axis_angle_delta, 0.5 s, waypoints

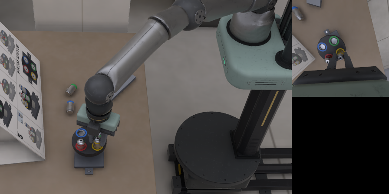R 590 476 107, 0 0 -100, -93 37 0, 23. Camera 614 1301 1273, -11 -64 -76, -99 7 9

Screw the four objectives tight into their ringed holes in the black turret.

position: 0.0 0.0 0.0; rotation: 0.00 0.00 -1.00 62.9; gripper: 1.7
